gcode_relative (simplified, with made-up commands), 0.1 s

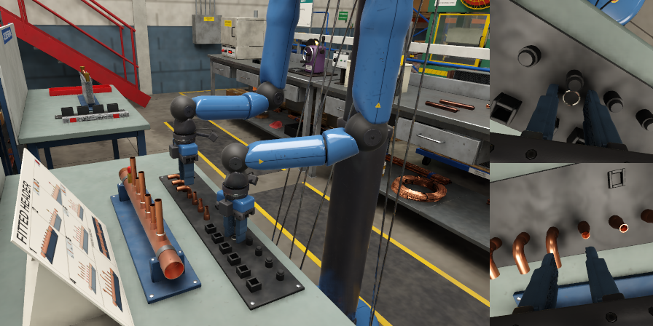R 428 -138 81, 0 -1 -100, -9 100 -1, 35. L 355 103 8, 0 0 -100, -43 90 0, 32. Base. Camera 647 860 555, -36 -85 -38, -93 38 2

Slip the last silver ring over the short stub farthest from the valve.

T1 G91 G1 X-5.5 Y5.5 Z-15.4 A0.2 B-0.1 C0.0 S35.2
